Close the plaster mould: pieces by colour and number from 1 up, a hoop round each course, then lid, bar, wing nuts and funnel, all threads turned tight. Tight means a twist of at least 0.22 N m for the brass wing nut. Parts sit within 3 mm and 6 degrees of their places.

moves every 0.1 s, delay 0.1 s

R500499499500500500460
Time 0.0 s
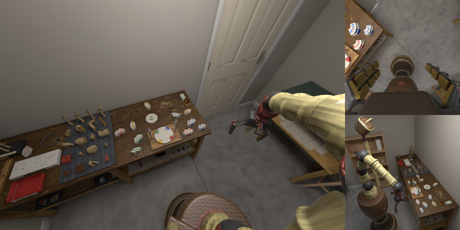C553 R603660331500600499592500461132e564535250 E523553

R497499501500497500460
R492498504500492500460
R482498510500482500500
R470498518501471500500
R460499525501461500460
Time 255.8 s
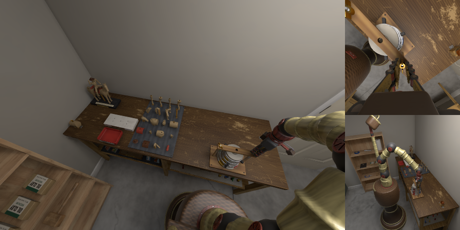C552 R629684319500600500580500560015e578544260 E516552

R500504499500503500500
R499502499500519500500
R499502499500537500500
R499502499500548500500
R499502499500550500500
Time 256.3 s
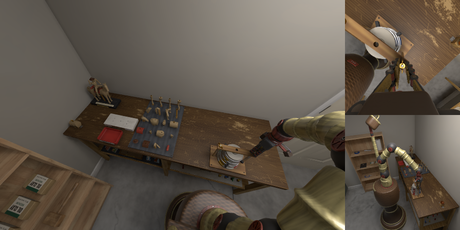C552 R629685319500600500592500539015e579544261 E516552

R499502499500551500500
R499502499500551500500
R499502499500551500500
R499502499500551500500
R498502499501551500500
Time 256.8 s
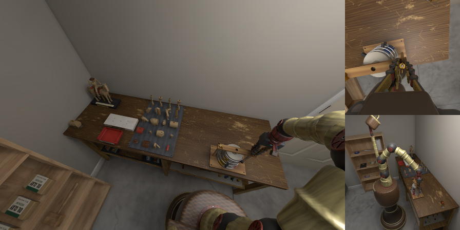C552 R629685319500600499589500455015e579545262 E516552

R498502500501551500500
R498502500500551500500
R498502500500548500500
R498502500501532500500
R498502500501514500500
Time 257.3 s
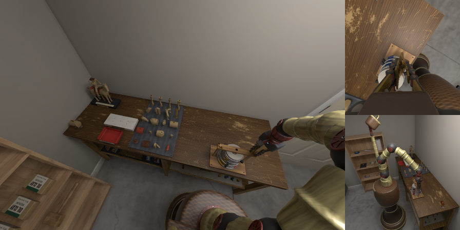C552 R629685319500600499524499403015e579545262 E516552

hold
hold
R499500501500500500513
R499497501
R498488501
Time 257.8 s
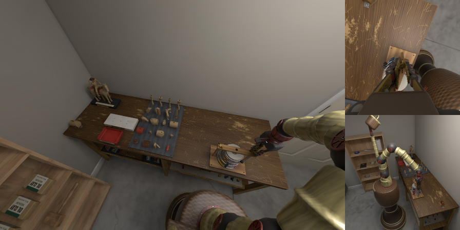C552 R629685319500600499512499401015e579545262 E516552

R498479500
R499473500
R498476497501500500495
R500488487
R503495480
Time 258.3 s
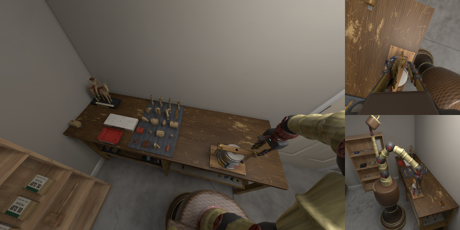C552 R629677318500600500512500401028e576542257 E516552

R502499482
R500499491
hold
R499499500500500500486
hold
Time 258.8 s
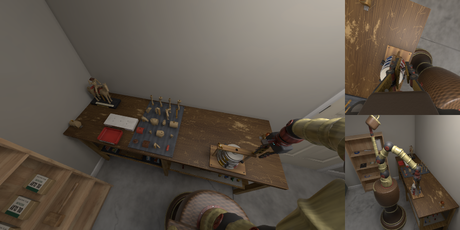C552 R629677313500600500512500401013e574541254 E516552

hold
hold
R500499499
R500506499
R500514499
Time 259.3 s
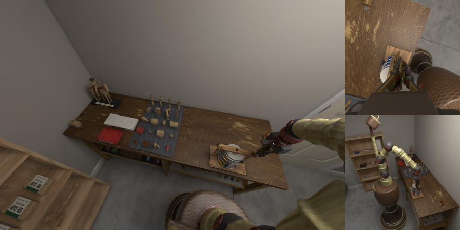C552 R629677313499600500512500401000e574541254 E516552

R499516499
R500511499
R499505499
hold
hold
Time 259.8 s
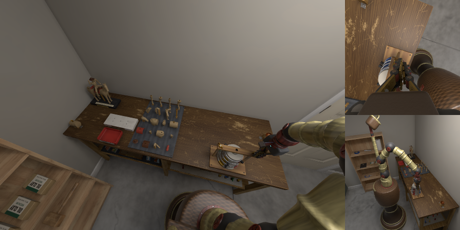C552 R629684313499600500512500401000e577543257 E516552

hold
hold
R484499497
R470499498
R471499509
R486498524
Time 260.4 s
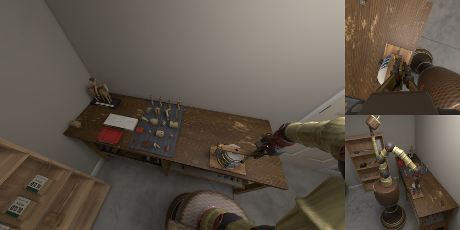C552 R624684312499600500512500401000e573542255 E516552

R504499531
R517499530
R527499519
R531498507
R530498491
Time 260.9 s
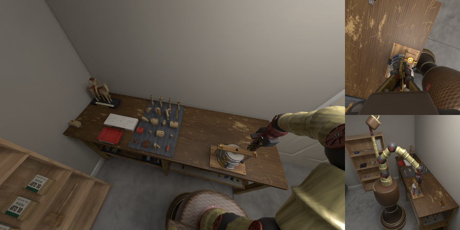C552 R626684324499600499512499401000e578545263 E516552

R528498482
R519499472500500499500
R507500468
R486499475
R468499485
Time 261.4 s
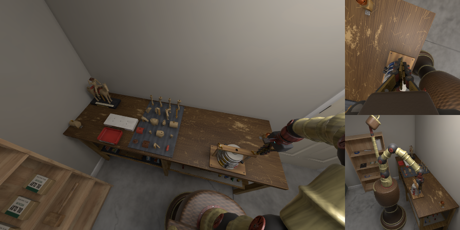C552 R637684316499600500512500401000e581545260 E516552

R457498493
R457499498
R471499511
R489499525
R506499532
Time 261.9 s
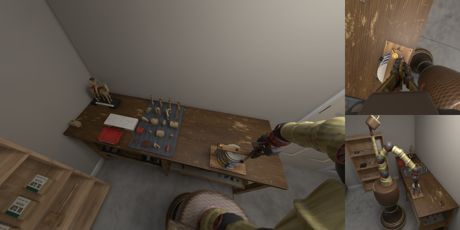C552 R622684314501600500512500401000e573542256 E516552

R517500530
R526499519
R531498506
R530498491
R527497482
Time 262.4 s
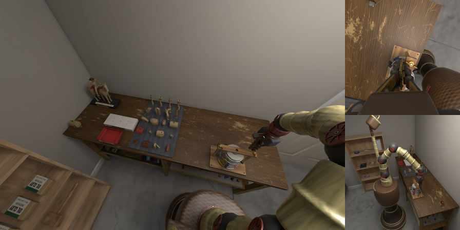C552 R629684324499600499512499401000e580545263 E516552

R518499472
R507499468
R487499475
R468499486
R457499494
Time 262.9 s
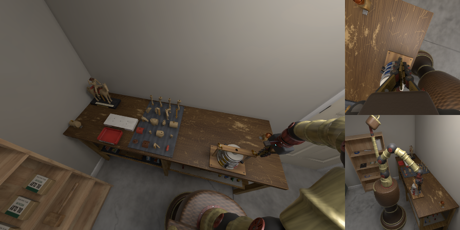C552 R635684313499600500512500401000e580544259 E516552

R457499498
R471498511
R488499524
R505500531
R517500530
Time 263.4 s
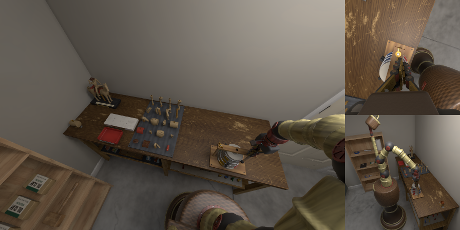C552 R621684317501600499512499401000e574542258 E516552

R527498520
R531498507
R530498491
R527498481
R519499472
